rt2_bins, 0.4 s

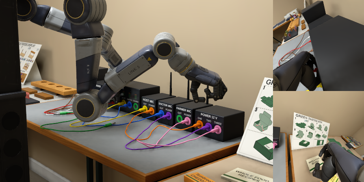R 360 -472 210, 24 4 -97, 71 -69 15, 12, tips 17 28 106, 17 66 107, 6 43 74, -10 40 66, -21 39 60. L 562 298 35, 20 -9 -97, 8 -99 11, 1, tips 18 -35 106, 18 -57 108, 6 -45 62, -10 -42 56, -22 -41 51. Base. Camera -620 -1300 504, 62 75 -20, 77 -64 0

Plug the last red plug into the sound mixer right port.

0 128 128 128 128 128 128 222 128 128 128 128 128 128 128 128 128 128 128 128 128 128 128 137 126 129 127 130 153 255 128 128 128 128 129 127 128 128 128 128 127 128 128 128 128 128 128 128
